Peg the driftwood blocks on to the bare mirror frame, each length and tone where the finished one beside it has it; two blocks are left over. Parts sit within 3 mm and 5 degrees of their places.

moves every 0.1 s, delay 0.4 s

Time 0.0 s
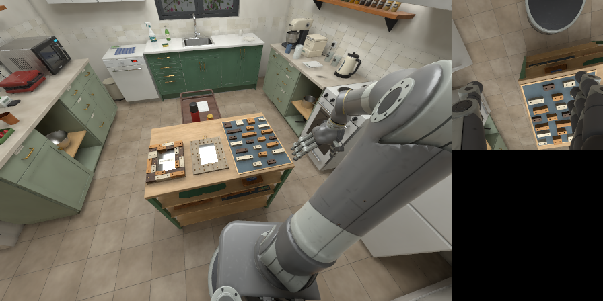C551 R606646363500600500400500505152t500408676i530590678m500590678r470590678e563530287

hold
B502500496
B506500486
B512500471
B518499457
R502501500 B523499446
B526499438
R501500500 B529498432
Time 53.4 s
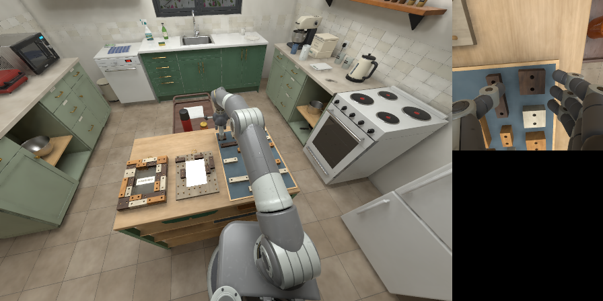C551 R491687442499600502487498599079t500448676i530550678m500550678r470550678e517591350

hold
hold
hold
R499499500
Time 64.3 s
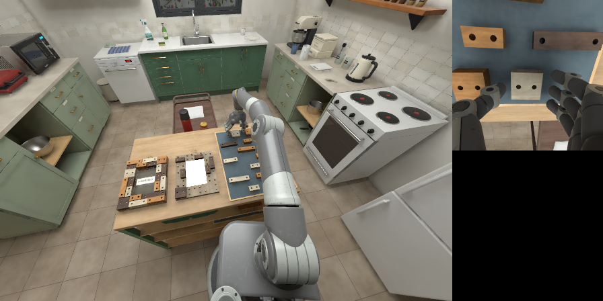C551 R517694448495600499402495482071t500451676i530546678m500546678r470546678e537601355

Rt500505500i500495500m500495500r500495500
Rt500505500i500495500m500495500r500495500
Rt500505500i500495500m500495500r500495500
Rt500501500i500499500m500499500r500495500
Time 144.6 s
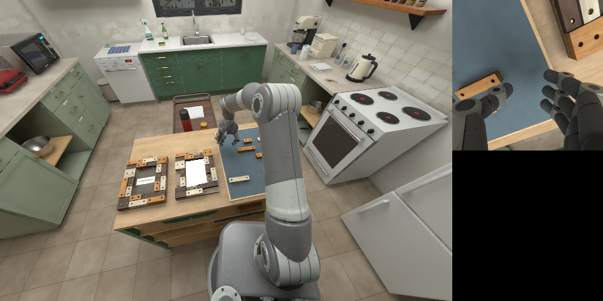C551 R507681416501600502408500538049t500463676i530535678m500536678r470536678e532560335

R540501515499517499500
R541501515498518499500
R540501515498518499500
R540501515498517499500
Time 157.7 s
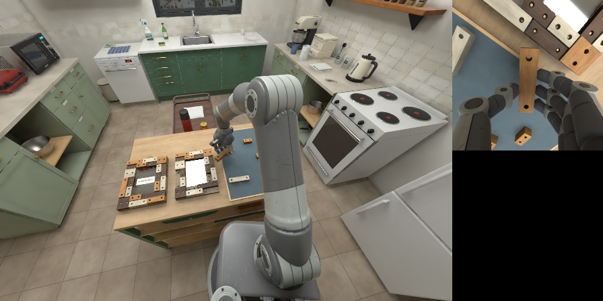C551 R492681392502600499425503567024t500475676i530522678m500522678r470522678e521549323

R451500476500482500500
R451500476500482501500
R451500476500482501500
R451500476500482501500
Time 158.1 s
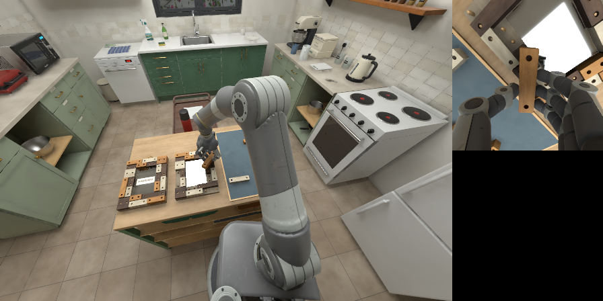C551 R470681381502600499410502544024t500475676i530522678m500522678r470522678e513549320

R452502476500483501500
R457504478500483501500
R464505482500482501500
R474507487500484501500
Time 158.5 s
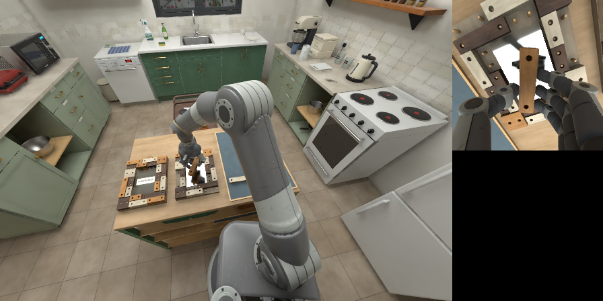C551 R448681371502600500401502517024t500475676i530522678m500522678r470522678e504551319

R483509492501487501500
R492507496500492501500
R498502499
R501500501500500500500
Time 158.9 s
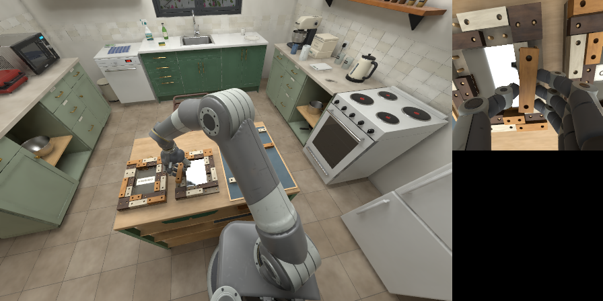C551 R430683362501600500400501490024t500475676i530522678m500522678r470522678e497556319

R501499500
R500500499
R501502499500500499500
R502504498
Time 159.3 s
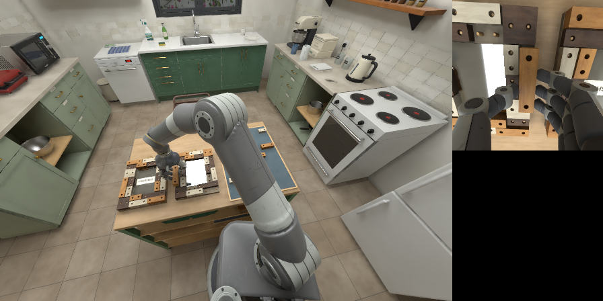C551 R427685360501600500402501481024t500475676i530522678m500522678r470522678e495557320

R501504499500500499500
R501504499
R501505500
R501507500
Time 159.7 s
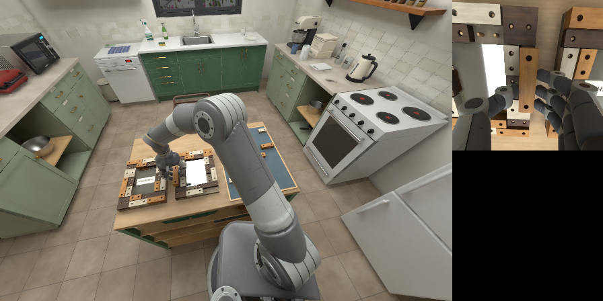C551 R427686360502600500402502481024t500475676i530522678m500522678r470522678e495558320

R501508501
R501507500
R501504500
hold
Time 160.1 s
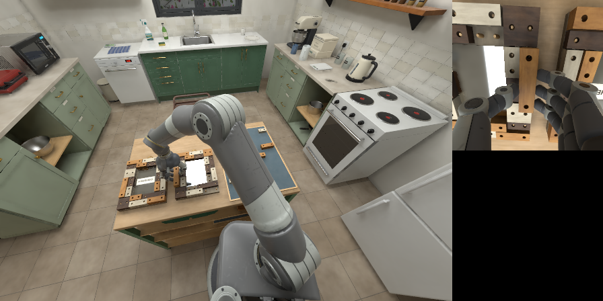C551 R428688360502600500402502481024t500475676i530522678m500522678r470522678e494559320

hold
Rt500506498i500497499m500496498r500496499
R500499500t500502500i500499500m500499500r500499500
Rt500499500i500501500m500501500r500501500
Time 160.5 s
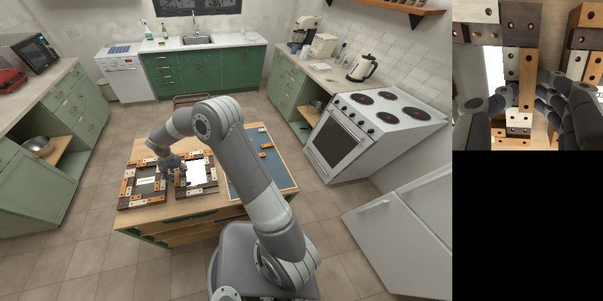C551 R428691360502600500402502481024t500475676i530522678m500522678r470522678e494560321

R500497500t500498500i500502500m500502500r500502500
R500492500t500497500i500504500m500503500r500504500
R502487500t500496500i500505500m500505500r500504500
R508483505500506500500t500489500i500511500m500512500r500511500
R517482511500512501500t500491500m500510500
R529487519500515501500
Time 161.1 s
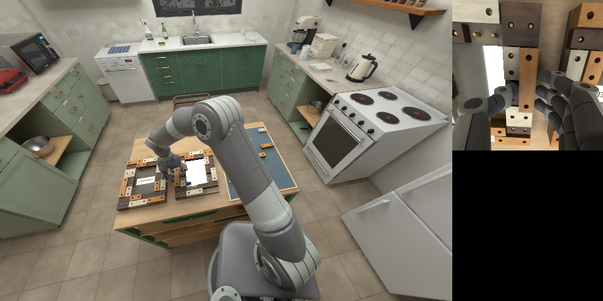C551 R428689360502600500402502481028t500473676i530524678m500524678r470524678e494559321

R539492525500516501500
R543496529500516502500
R544498528500516502500
R544499528500516501500
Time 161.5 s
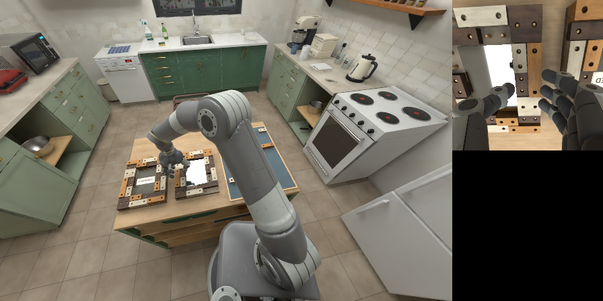C551 R435682365501600501400501496047t500464676i530534678m500535678r470534678e500554319

R543500528500516501500
R543500528500516501500
R544500528501516501500
R544500528501516501500
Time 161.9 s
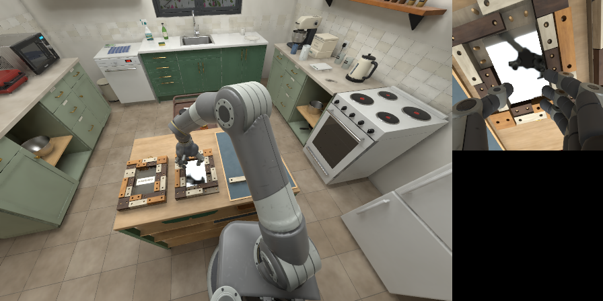C551 R454681377499600501402499520049t500463676i530535678m500535678r470535678e510551321

R543500528501516502500
R543500529501516501500
R543500528501516501500
R542500528501516501500
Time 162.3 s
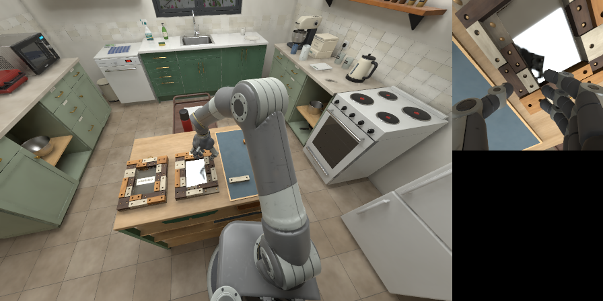C551 R473681389497600502410497544049t500463676i530535678m500535678r470535678e518550324

R543500528501516501500
R543501528501516501500
R543500529501516501500
R543500528502516501500
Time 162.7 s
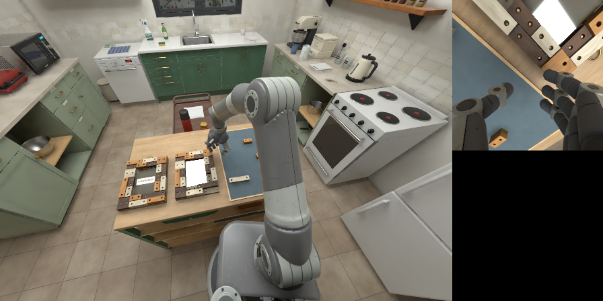C551 R492681402496600504424494564049t500463676i530535678m500535678r470535678e526552327

R543501527502516501500
R543501527502516501500
R543502528501517500500
R538503526501516500500
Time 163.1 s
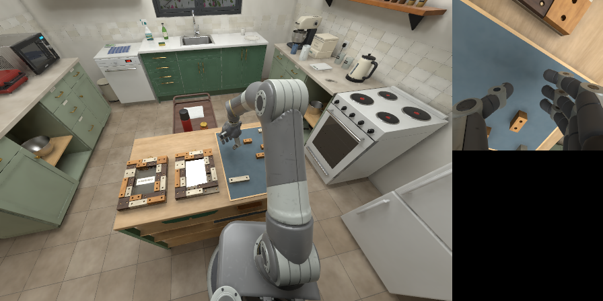C551 R511682414495600507442492581049t500463676i530535678m500535678r470535678e533555331

R533506522502516500500
R524509516502515500500
R516510510502513500500
R507507504502507500500
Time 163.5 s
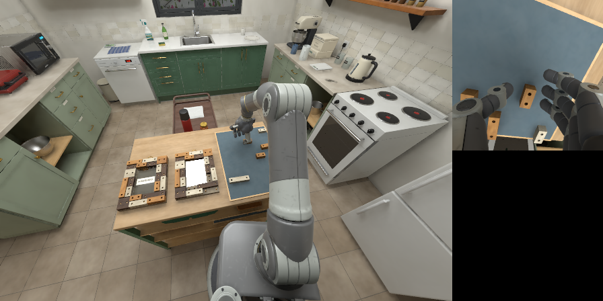C551 R530682426496600509464491593049t500463676i530535678m500535678r470535678e538561337

R502502501501502500500
hold
hold
R499511500t500505500i500496500m500495500r500495500
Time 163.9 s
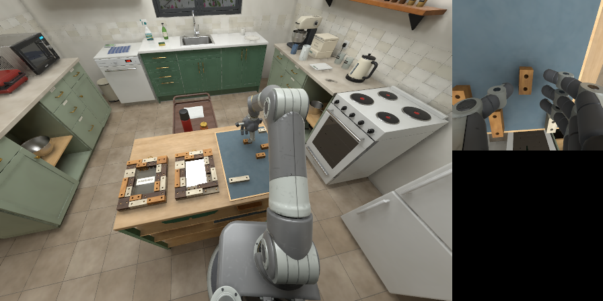C551 R537686431498599512482488598049t500463676i530535678m500535678r470535678e540565339

R498520500t500506500i500495500m500494500r500494500
R498522500i500495500
R499515501t500506500i500495500m500494500r500494500
R500508499t500506500i500495500m500494500r500494500
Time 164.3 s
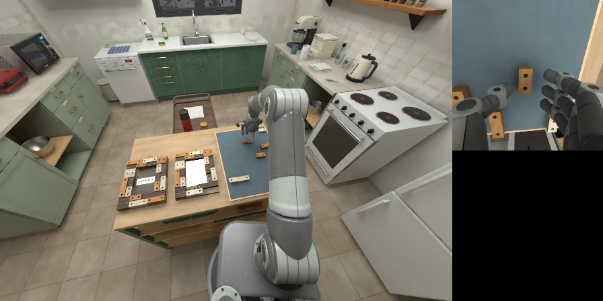C551 R537688432498599512482488598048t500463676i530535678m500535678r470535678e540566340

Rt500506500i500495500m500494500r500494500
Rt500506500i500495500m500494500r500494500
Rt500506500i500495500m500494500r500494500
Rt500502500i500495500m500494500r500494500
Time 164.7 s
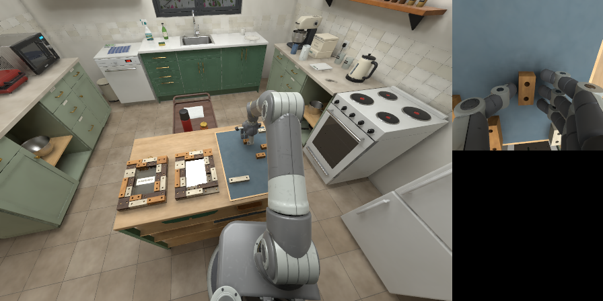C551 R537695431498599512482488598034t500470676i530528678m500527678r470527678e539569343

Rt500500499i500495500m500499499r500499499
Rt500504499i500499500m500498499r500498499
Rt500508497m500497498r500498498
R500499500t500511497i500499499m500496499r500496499
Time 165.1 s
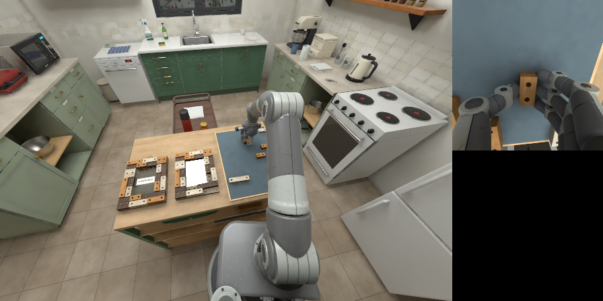C551 R537695431498599512482488598025t500474677i530524678m500523679r470522679e539569343

R500493500i500497499m500495499
R500486500500501500500i500496498r500495499
R499477498500506500500
R496472495500512500500m500494498
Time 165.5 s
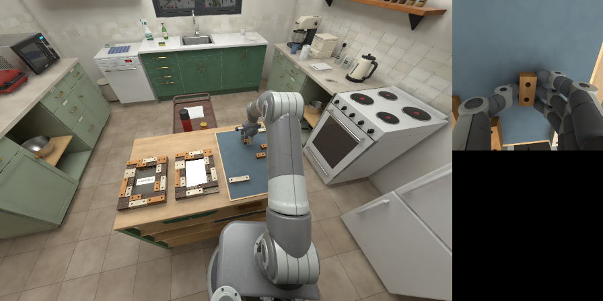C551 R537695431498599512482488598024t500475676i530523678m500522678r470522678e539569342

R487475485500516500500
R478484474500517500500
R473492469500517500500
R472496468499517500500
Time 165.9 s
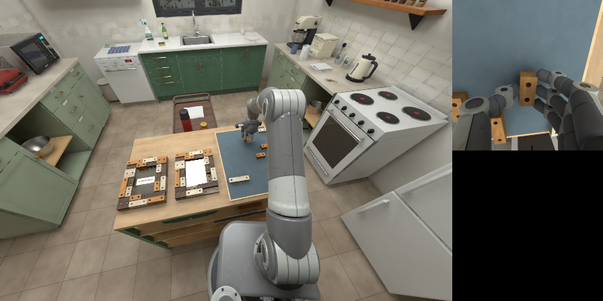C551 R536686430499599512491488599024t500475676i530523678m500522679r470522678e537564339

R472498468499517499500
R472499468499517499500e471487480
R472500468499518500500e473489480
R473500468500517500500
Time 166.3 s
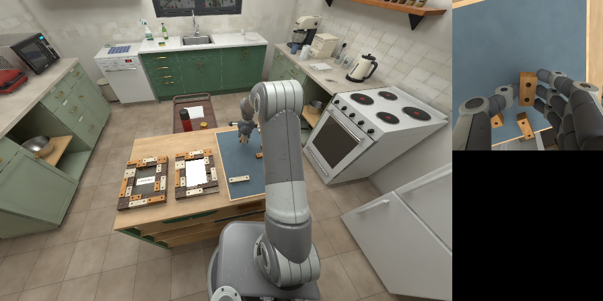C551 R526681418502599512517488598024t500475676i530523678m500522678r470522678e528554330

R473499468500517500500
R472499468499517500500
R472500468499517500500
R473501468500517500500
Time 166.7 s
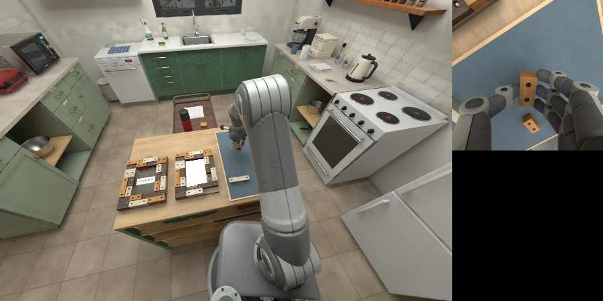C551 R513681404505599511542487590024t500475676i530523678m500522678r470521678e516548321

R473500468500518500500
R472500468499518500500
R472501469499517500500
R472501468500517500500
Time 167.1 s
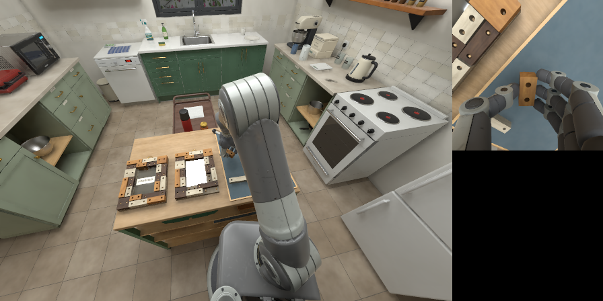C551 R501681390508599510565488575024t500475676i530523678m500522678r470521678e507544312

R473501468500517500500
R473502468499517500500
R473504469499517500500
R475505471500517500500
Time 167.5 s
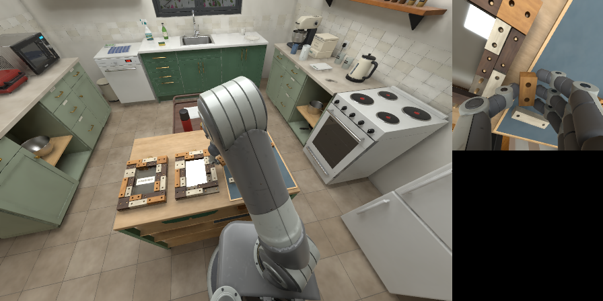C551 R489681375510599507582488555024t500475676i530523678m500522678r470521678e499543302

R481508478500516500500
R488510486500513500500
R494507494499507500500
R498502498
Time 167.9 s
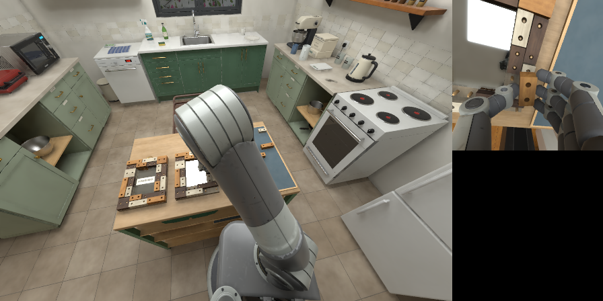C551 R477682362511599504594488532024t500475676i530523678m500522678r470521678e492542294

hold
R501500500500500500500
hold
hold
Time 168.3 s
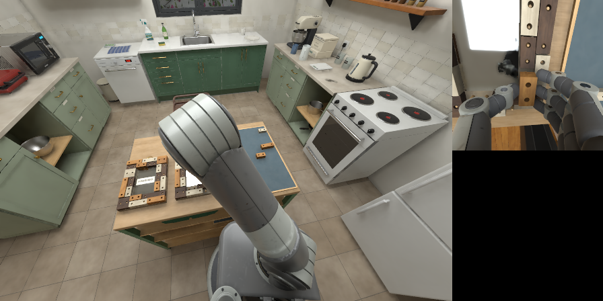C551 R474685358512599502597488520024t500475676i530523678m500522678r470521678e489544293

R500502501500498501500
R500504502500497502500
R501504502500498502500
R501503501
R500505500
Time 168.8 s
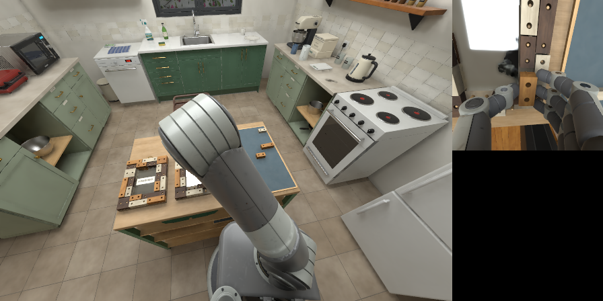C551 R474685358512599502597488520024t500475676i530523678m500522678r470521678e489544294

R500507499
R501507500
R502506500
R501503500
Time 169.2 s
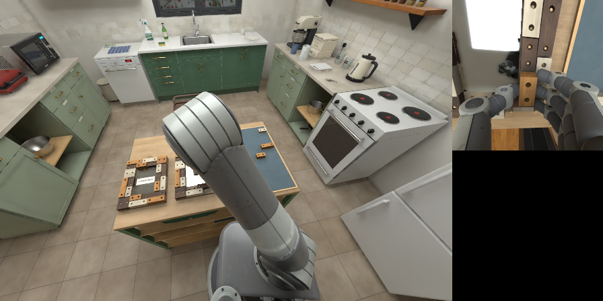C551 R474687359510599503597490523024t500475676i530523678m500522678r470521678e489545295

hold
hold
Rt500504499i500498500m500498500r500498500
Rt500499500i500499500m500499500r500499500
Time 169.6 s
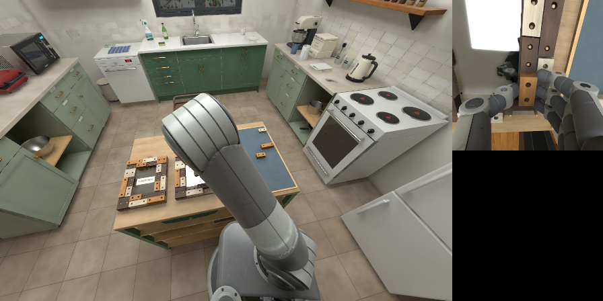C551 R474690359510599503597490523023t500475676i530523678m500522678r470521678e488546296

R500500500t500498500i500502500m500502500r500502500
R500498500t500498500i500503500m500503500r500503500
R500493500t500497500i500505500m500505500r500505500
R502488501t500493500i500508500m500508500r500509500
R509483504500494501500t500490500i500510500m500511500r500512500
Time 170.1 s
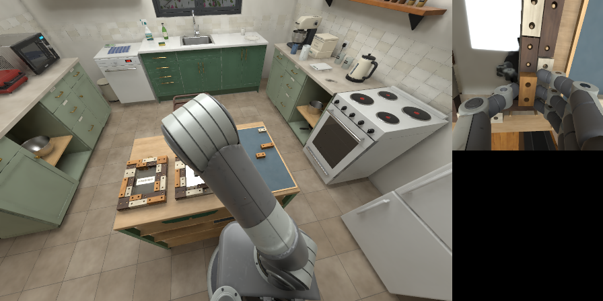C551 R474690359510599503597490523026t500473676i530523678m500522678r470521678e488546296

R517482508500488501500
R527486513499484501500t500495499
R534493517499482501500r500502500
R538497519499481501500
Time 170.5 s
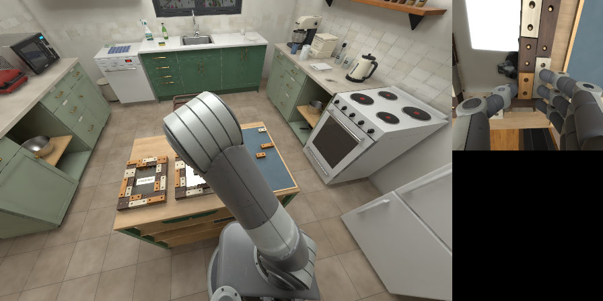C551 R476685360509600503596490526039t500468677i530531678m500530678r470530678e492543295

R538498519500481501500
R538499519500481500500
R537500518499481500500
R537500519499481501500
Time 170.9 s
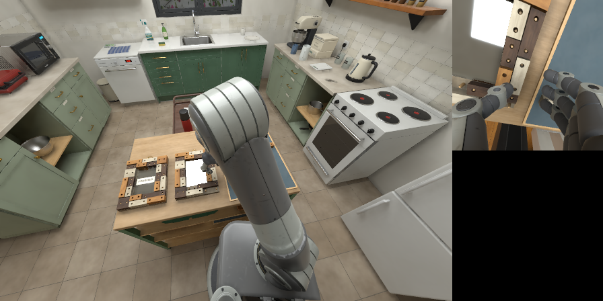C551 R489681366507600504586492551049t500463676i530536678m500536678r470535678e502539299

R538500519499481501500
R538500519499481501500
R537500519499481500500
R537501518500481500500
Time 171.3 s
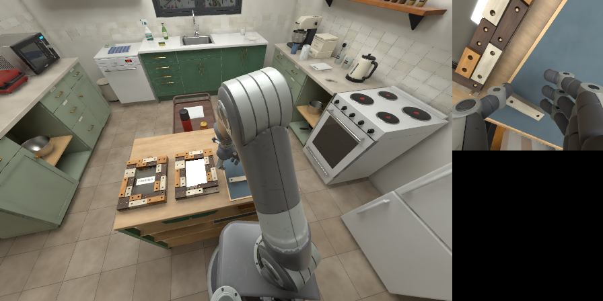C551 R506681374504600505567494574049t500463676i530536678m500536678r470535678e513539305

R537501518500481501500
R538501518499481501500
R538500519499481500500
R537501519499482500500
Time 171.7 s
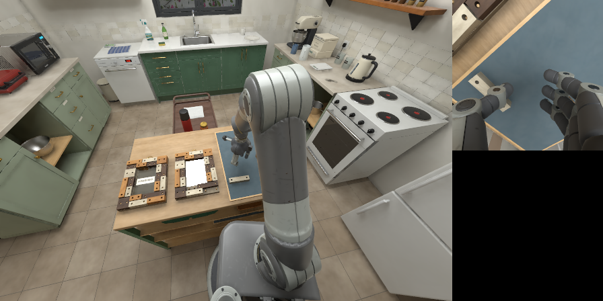C551 R522681383502600504543495590049t500463676i530536678m500536678r470535678e523540312

R537502519499482500500
R537504519499481500500
R535505518499481500500
R527507513499483500500
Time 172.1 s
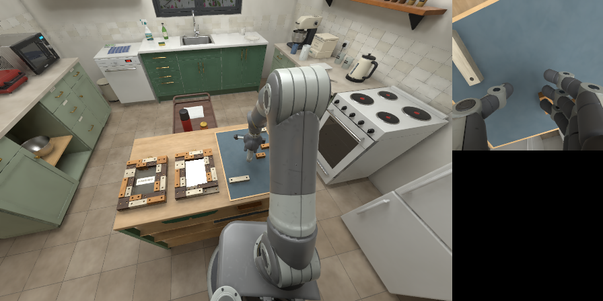C551 R539682391500600503516497599049t500463676i530536678m500536678r470535678e534543319

R517508509500486499500
R508505504
R502502501500498500500
hold
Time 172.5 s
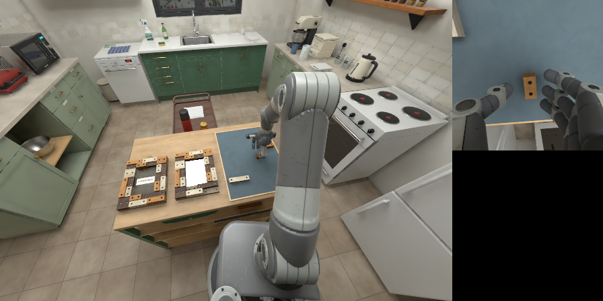C551 R553684398499600501488499599050t500463676i530536678m500536678r470535678e544548325

hold
R500510501t500504500i500496500m500495500r500495500
R499519501501500499500i500495500m500494500
R500520501t500505500r500495500
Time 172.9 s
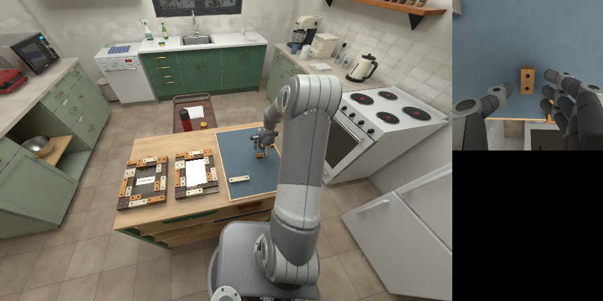C551 R555685399499600500481499598050t500463676i530536678m500536678r470535678e545550327

R500514500t500504500i500495500m500494500r500495500
R500507499500500500500t500504500i500495500m500494500r500495500
Rt500504500i500495500m500494500r500495500
Rt500504500i500495500m500494500r500495500
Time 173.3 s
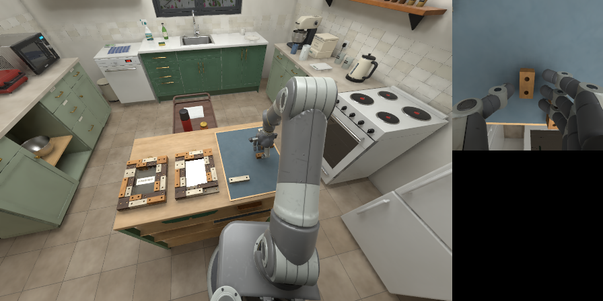C551 R555692400500600501481499598041t500466676i530532678m500531678r470531678e545553329

Rt500504500i500495500m500494500r500495500
Rt500504500i500495500m500494500r500495500
Rt500504500i500495500m500494500r500495500
Rt500499500i500495500m500499499r500495500
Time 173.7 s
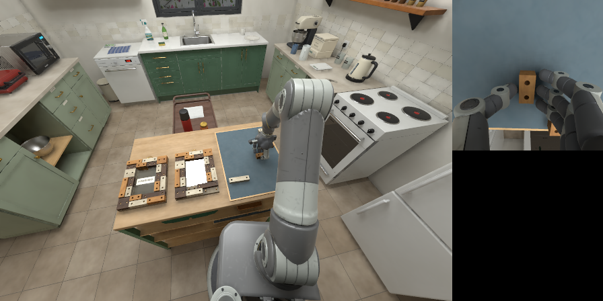C551 R555694400500600501481499598031t500470676i530526678m500524678r470526678e545554330

Ri500495500m500500499r500494500
R500499500t500501500i500500499m500497499r500499500
R500494500t500506498i500500499m500496499r500499499
R500487500t500510498i500499499m500494499r500499499
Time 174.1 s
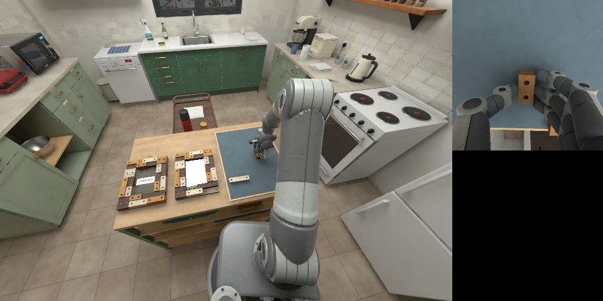C551 R555693400500600501481499598025t500472676i530521678m500521679r470521679e545554330

R498477499t500510497i500497499r500497498
R494471497
R479475488m500494498
R463484479
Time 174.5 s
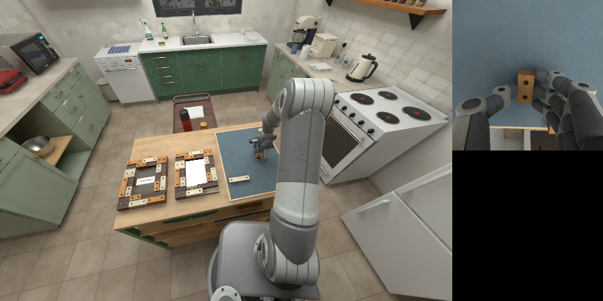C551 R555691399500600501481499598024t500472676i530521678m500520678r470520678e545552329

R454492475
R453497475
R453499475500500500500
R453499475
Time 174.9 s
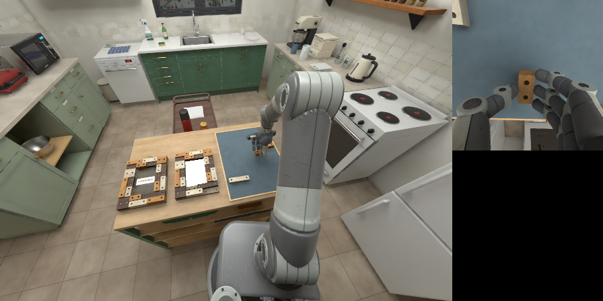C551 R546681395500600501481499598023t500473676i530521678m500520678r470520678e540545321

R453500474
R453500475
R453500475
R453500474
